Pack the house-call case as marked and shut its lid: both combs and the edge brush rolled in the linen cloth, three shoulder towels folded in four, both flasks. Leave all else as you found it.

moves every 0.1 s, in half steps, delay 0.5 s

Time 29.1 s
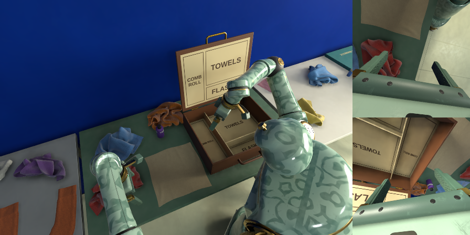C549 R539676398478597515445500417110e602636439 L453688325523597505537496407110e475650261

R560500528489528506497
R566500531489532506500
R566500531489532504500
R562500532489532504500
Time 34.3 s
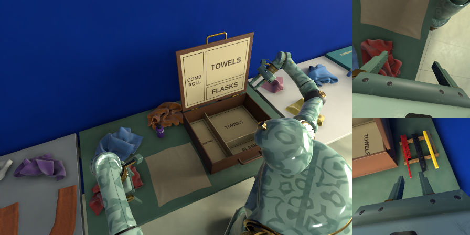C549 R609708490437576485469493595036e666681431 L452689325523597504537495407110e475650261

R479532491
R481528491498498500500
R483526491
R485524494
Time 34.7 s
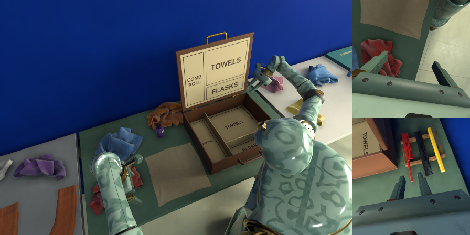C549 R604716487439577479465497594030e665681432 L452689325523597504537495407110e475650261

R489518494
R494510497
hold
R500500500
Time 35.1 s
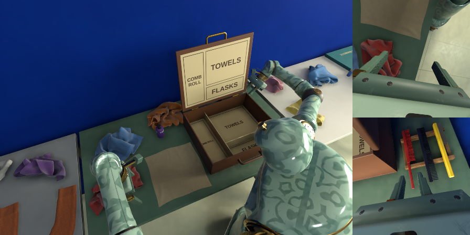C549 R599723485440576476463500593030e663680433 L452689325523597504537496407110e475650261

hold
hold
hold
hold
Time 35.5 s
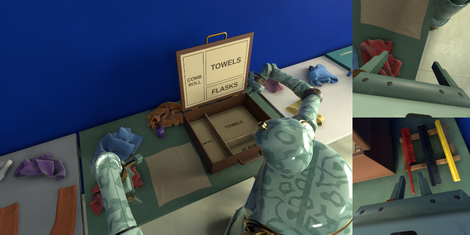C549 R597726484440576476463500593030e663680433 L452689325523597504537496407110e475650261

hold
R500496498
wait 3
R500506498500500500490
R498510498
R498508498
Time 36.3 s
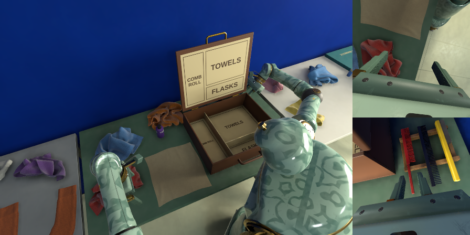C549 R597726484440576476463500593030e663680433 L452689325523597504537495407110e475650261

hold
hold
hold
hold
hold
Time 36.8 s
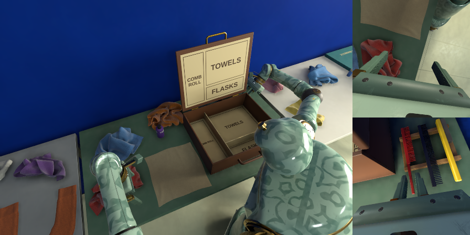C549 R597727484440576476463500593020e663681433 L452689325523597504537495407110e475650261

R500498500500500500480
hold
hold
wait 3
R502494498
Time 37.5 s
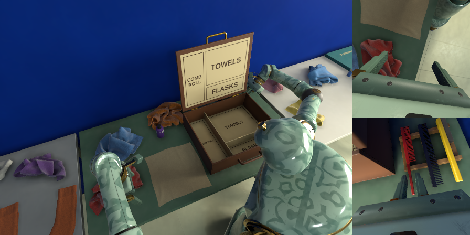C549 R597728484440576476463500593010e663680433 L452689325523597504537495407110e475650261

R502488498
R504480501
R508476503
R519476509
R530480515
R534484518
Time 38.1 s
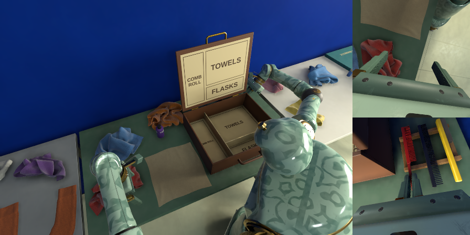C549 R597727484440576476463500593006e663680433 L452689325523597504537495407110e475650261

R528488515
R517492509
hold
hold
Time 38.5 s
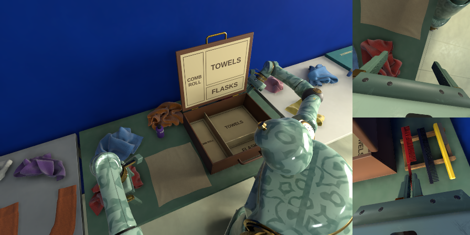C549 R600722486440576476463500593006e663680433 L452689325523597504537496407110e475650261

hold
R515496506500506500500
R534490514500514500500
R551482520500522500500
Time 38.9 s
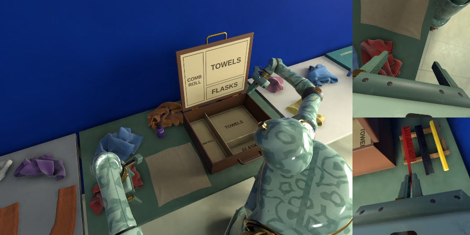C549 R604720488440576476463500593006e663679434 L452689325523597504537496407110e475650261

R561474526500528500500
R561470526500530500500
R557468523500530500500
R546466519500530500500e515516482
R537466512500530500500e517516480
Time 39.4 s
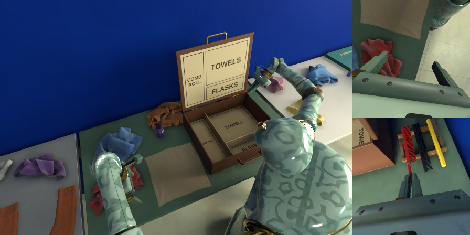C549 R608719490439577479468500595006e664679433 L452689325523597504537495407110e475650261

R528460500500522500500e517508480
R525454486500512500500e517502480
R526448464
R531442444
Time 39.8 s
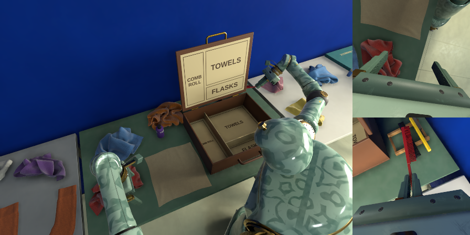C549 R620713495436577493489500599006e668681429 L452689325523597504537496407110e475650261

R534442428
R537444421
R534454424e529506458
R527464429e524506461
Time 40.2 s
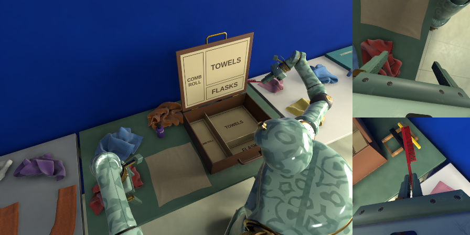C549 R627705496436577504505500600006e672683425 L452689325523597504537496407110e475650261

R509476431498494502500e522504463
R487484427498488500500e518508466
R460488421498484500500e508524477
R436490417500482502500e498532488
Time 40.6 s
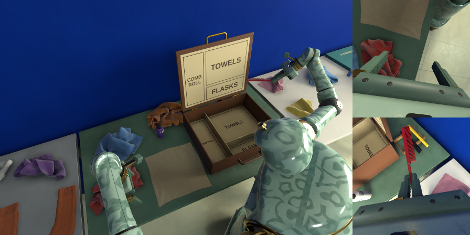C549 R634693482436577505507499600006e680683416 L452689325523597504537496407110e475650261

R420494418500482502500e489534502
R413496423498484502500e484532514
R412496441498490502500e477524527
R414498456e472520534
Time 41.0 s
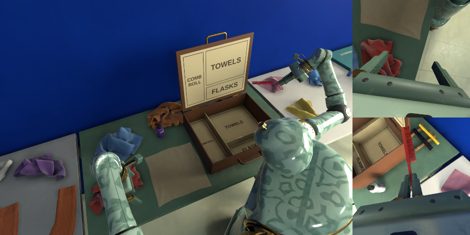C549 R636687467436577502503499600006e684685407 L452689325523597504537496407110e475650261

R413498464
R410500465500500502500e479500533
R408500467
R408500467500502502500e480478537
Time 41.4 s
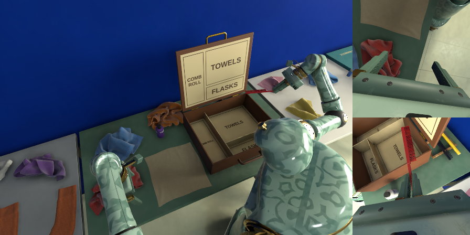C549 R621685450436577496492499600006e683692407 L452689325523597504537496407110e475650261

R408502467500504502500
R408504467
R408502467500502502500e473454544
R406502467500502502500e462444549
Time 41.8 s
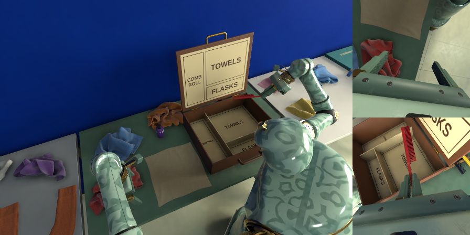C549 R602685442436577495491500600006e678694414 L452689325523597504537495407110e475650261

R406502465500502502500e455448552
R408504465500504502500
R408506465500504502500
R410504465500506502500
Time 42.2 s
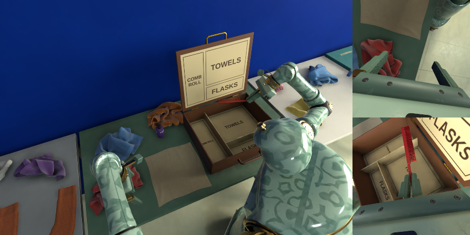C549 R583686436436577496494500600006e672688423 L452689325523597504537495407110e475650261

R413504462500514502500
R414504458500524502500
R413504452500528502500
R415504446500528502500e375422521
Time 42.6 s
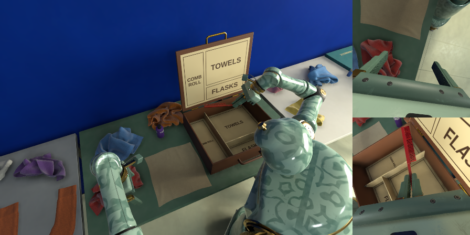C549 R563687429436577498496500600006e663676434 L452689325523597504537495407110e475650261

R418506440500528500500
R421506437500528500500
R425508435500528502500
R430508434500528502500e359440457
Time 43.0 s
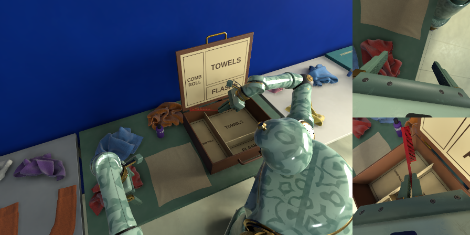C549 R544688422436577505507500600006e645662444 L452689325523597504537495407110e475650261

R436510433500528500500e367444444
R442510434500530500500e375454433
R451512438500530500500
R457512438500528500500
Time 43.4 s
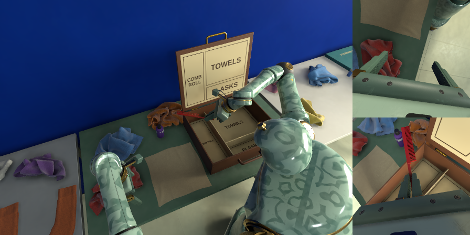C549 R526690410439577518528500596006e616646445 L452689325523597504537495407110e475650261

R464516434500528500500
R467518426500530502500
R470520420502532502500
R475524417500532500500
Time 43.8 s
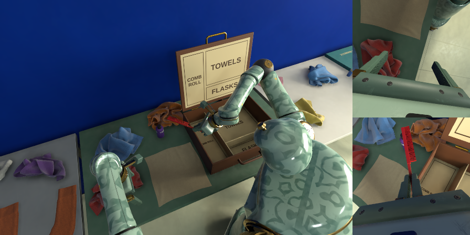C549 R512692396444577531548500588006e587635434 L452689325523597504537495407110e475650261

R483528418500530500500
R486530423500530500500
R491532432500530502500
R495536442500530502500
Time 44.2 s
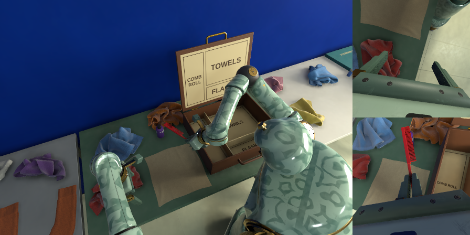C549 R504695382452577543567500575006e566632417 L452689325523597504537495407110e475650261

R501540458500524500500
R503544470500518500500e476538462
R503552478498510500500e479546480
R503556484498506500500
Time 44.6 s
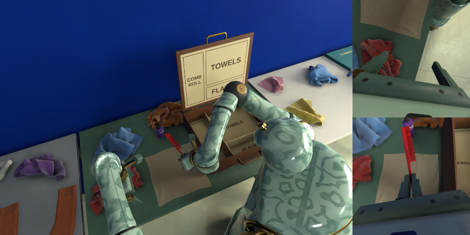C549 R499701365464577553583499556006e551635395 L452689325523597504537495407110e475650261

R502550490
R503536494
R502520498500500502500
hold
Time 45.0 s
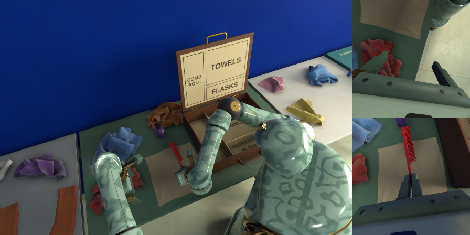C549 R498710355475576559592499540006e544642382 L452689325523597504537496407110e475650261

hold
hold
R502504502
R501512504
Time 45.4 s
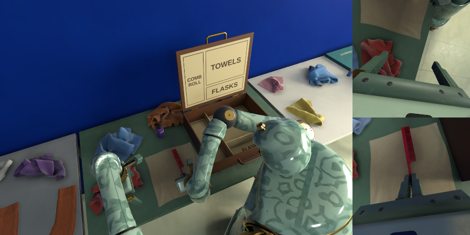C549 R499721352477577560593500537006e541650379 L452689325523597504537496407110e475650261

R503518505
R505522507
R503520507
R503516505
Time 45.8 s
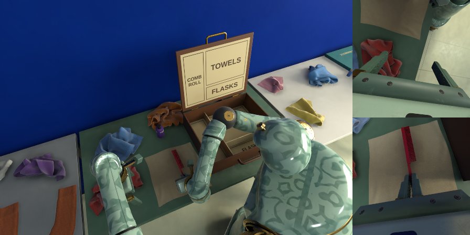C549 R499722352476577559593500537006e541651379 L452689325523597504537496407110e475650261

hold
hold
hold
R500500500500500500512
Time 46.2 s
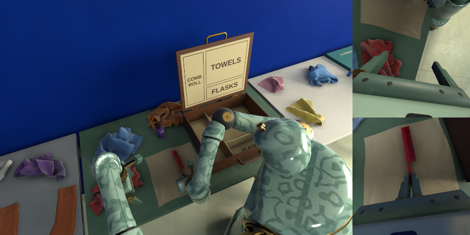C549 R499726354476577560593500537006e540653380 L452689325523597504537496407110e475650261

hold
hold
hold
hold
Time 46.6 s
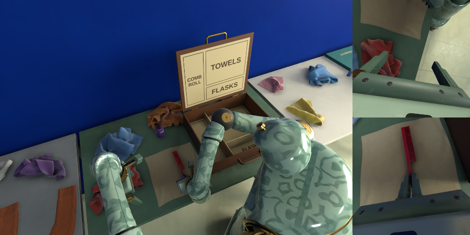C549 R499728354476577559593500537006e540654381 L452689325523597504537496407110e475650261

hold
R502490498
R503480496500500500504
R503470494
R503464492
R503462492
R503462492500502500503
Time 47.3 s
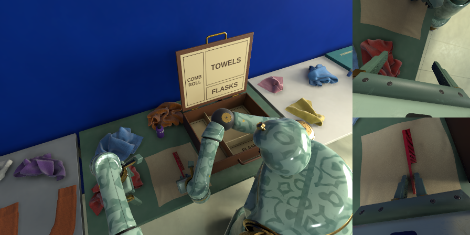C549 R499728354476577559593500537018e540655381 L452689325523597504537496407110e475650261

R503470492
R503478494
R502488498
hold
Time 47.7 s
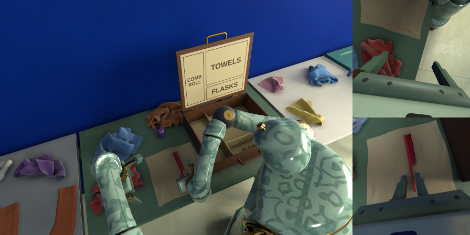C549 R500721353476577559593500537022e541651380 L452689325523597504537495407110e475650261

hold
hold
hold
R501482508502496500503
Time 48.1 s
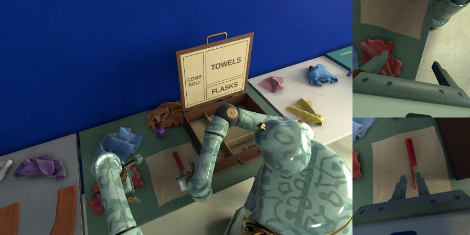C549 R500715351477577560593500536025e542647379 L452689325523597504537496407110e475650261

R501464516502494500510
R503446529500492500500
R504438539500488500504
R505444545500484500500
R507452548500482500500
R508464552500478500500
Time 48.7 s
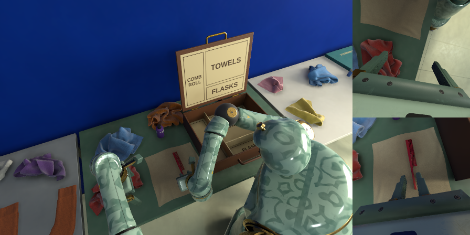C549 R500714352476577560593500537028e543645380 L452689325523597504537496407110e475650261

R509472556500474500500
R512476563502472500500
R514476563502472500500
R518480564500472498500
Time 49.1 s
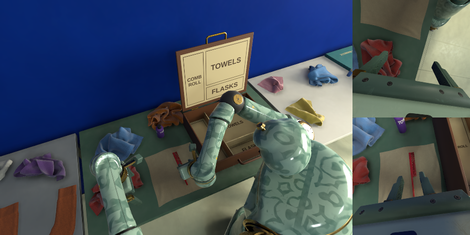C549 R500702360471577557589500546039e548636389 L452689325523597504537496407110e475650261

R522482564500472498500
R526484565500472500500
R529486561500472500500
R534486556500472500500
